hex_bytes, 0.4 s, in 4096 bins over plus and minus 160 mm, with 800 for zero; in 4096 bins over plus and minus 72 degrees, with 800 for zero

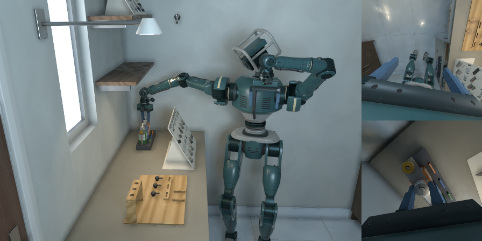R -265 740 2095, 0 100 0, 91 0 -41, 33. L 392 422 1395, 0 100 0, -94 0 33, 110. Base. Camera 1683, 0 34 94, 100 1 0

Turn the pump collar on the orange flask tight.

8038008067FC801C96C17800800800800800800000800800800
